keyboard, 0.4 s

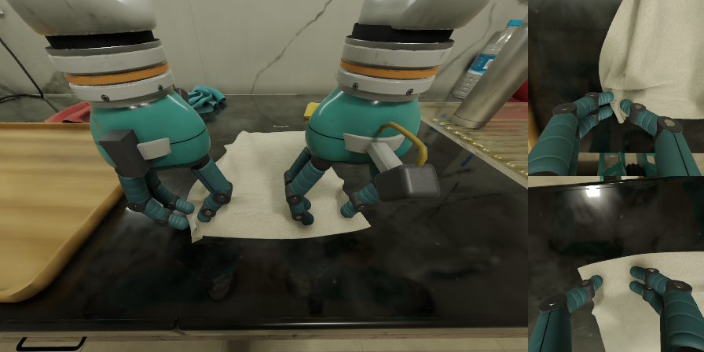R 84 185 143, 1 100 1, -100 1 0, 37, tips 0 -28 146, 12 27 146, -12 27 147. L -92 187 136, 2 100 1, 100 -2 -1, 8, tips 0 14 144, 12 -11 144, -12 -12 145. Base. Head 0 42. Camera 1052, 0 67 74, 100 0 0

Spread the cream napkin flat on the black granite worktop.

R> a1 r5 z9 thumb 0 -2 0 middle 0 1 -1 L> r6 z12 thumb 0 5 1 index 0 -5 1 middle 0 -5 1
